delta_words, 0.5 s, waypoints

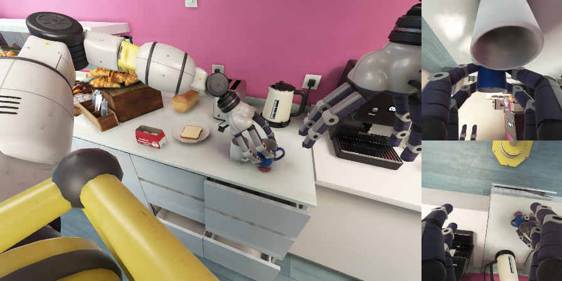R 387 293 378, 0 100 0, -98 0 22, 202, tips 29 -117 235, 29 116 235, -29 116 235, -29 -116 235. L 232 484 563, 64 74 -20, 30 0 95, 61, tips 29 43 234, 29 -43 234, -29 -42 233, -29 42 233. Camera 1470, 0 61 79, 100 0 0

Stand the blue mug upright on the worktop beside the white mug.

R right 0 L down 15 tipaway 0 close 14t500483495i500525494m500522494r500478494
